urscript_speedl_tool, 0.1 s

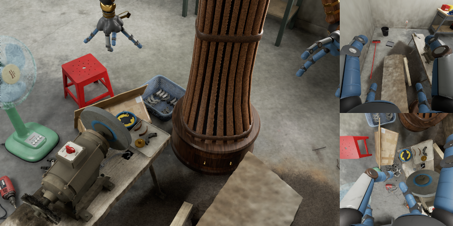R -264 1108 1485, 0 100 0, -14 0 -99, 29, tips 0 -25 179, 146 0 157, 0 24 178, -140 0 163. L 565 800 935, -56 50 -66, -74 -66 13, 195, tips 0 110 179, 110 0 179, 0 -110 179, -110 0 179. Base. Camera 2021, 2 74 68, 100 -3 0

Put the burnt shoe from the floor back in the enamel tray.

speedl(in_tool([0.012, -0.019, -0.012, -0.02, -0.01, 0.00]), a=5) # right
rq_move(217) # right
set_thumb([0.000, 0.000, 0.000]) # right
set_index([0.000, 0.000, 0.000]) # right
set_middle([0.000, 0.000, 0.000]) # right
set_ring([0.000, 0.000, 0.000]) # right
speedl(in_tool([-0.005, -0.006, -0.030, -0.03, 0.03, 0.00]), a=5) # left
rq_move(0) # left
set_thumb([0.000, 0.000, 0.000]) # left
set_index([0.000, 0.000, 0.000]) # left
set_middle([0.000, 0.000, 0.000]) # left
set_ring([0.000, 0.000, 0.000]) # left
set_base([0.094, -0.077, -0.12])
